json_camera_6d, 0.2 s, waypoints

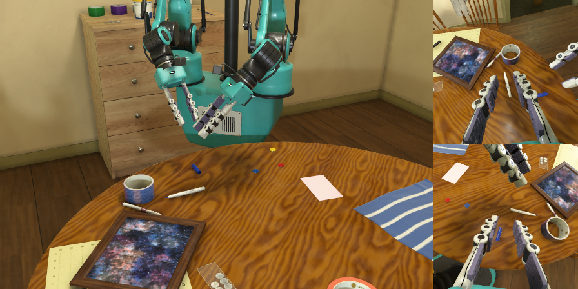R -88 -83 1333, 38 91 -14, -87 30 -39, 32. L -38 -47 1225, -66 74 13, -36 -46 81, 32. Camera 710, 0 -89 -45
{"right": {"position": [-0.088, -0.083, 1.333], "rotation": [0.315, -0.269, -0.910, -0.870, 0.303, -0.390], "gripper": 0.032}, "left": {"position": [-0.038, -0.047, 1.225], "rotation": [-0.656, -0.493, -0.572, -0.359, -0.462, 0.811], "gripper": 0.032}}

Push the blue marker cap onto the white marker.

{"right": {"position": [-0.066, -0.059, 1.354], "rotation": [0.329, -0.134, -0.935, -0.916, 0.197, -0.351], "gripper": 0.032}, "left": {"position": [-0.060, 0.001, 1.233], "rotation": [-0.746, -0.355, -0.564, -0.412, -0.419, 0.809], "gripper": 0.032}}
